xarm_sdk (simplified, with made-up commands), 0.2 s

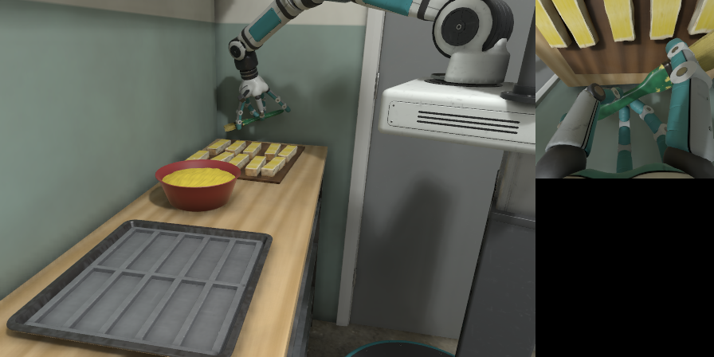R 727 -277 939, -7 -36 -93, 73 -66 20, 18, tips 0 -17 147, 89 -29 145, 10 13 146, -11 14 147, -96 -31 142. Base. Camera -24 902 1205, 49 -80 -34, -85 -52 2
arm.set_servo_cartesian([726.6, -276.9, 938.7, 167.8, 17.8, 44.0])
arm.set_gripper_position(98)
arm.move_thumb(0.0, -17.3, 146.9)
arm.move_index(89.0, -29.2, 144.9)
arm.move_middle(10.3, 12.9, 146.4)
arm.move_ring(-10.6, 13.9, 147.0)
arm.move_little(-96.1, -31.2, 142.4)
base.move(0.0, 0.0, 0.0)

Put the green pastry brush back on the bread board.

arm.set_servo_cartesian([712.1, -281.1, 932.3, 170.3, 12.9, 37.2])
arm.set_gripper_position(18)
arm.move_thumb(-1.0, 12.7, 125.9)
arm.move_index(89.8, -29.6, 145.0)
arm.move_middle(9.4, -7.1, 136.5)
arm.move_ring(-7.7, -10.0, 133.2)
arm.move_little(-95.8, -31.2, 142.5)
base.move(-0.1, 0.2, 0.0)
